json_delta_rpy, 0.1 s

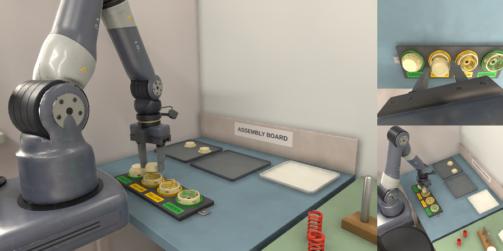R 333 81 66, 0 0 -100, 29 -96 0, 53. Base. Camera -101 -600 365, 63 74 -23, 76 -65 -4

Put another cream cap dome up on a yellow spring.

{"arm": {"position": {"x": -0.1, "y": -0.4, "z": -2.4}, "grip": 0.46}}
